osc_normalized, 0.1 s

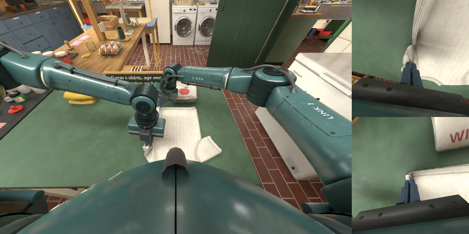R 549 83 48, 12 35 -93, 2 -94 -35, 2. L 322 104 67, -7 13 -99, -5 -99 -12, 3. Base. Head 0 50. Camera 106 0 474, 64 0 -77, 0 -100 0

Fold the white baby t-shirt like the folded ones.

[0.000, -0.020, 0.002, 0.035, 0.011, 0.006, 0.91, 0.001, -0.044, 0.007, 0.037, 0.007, 0.070, 0.98, 0.000, 0.000, 0.000, 0.000, 0.000]
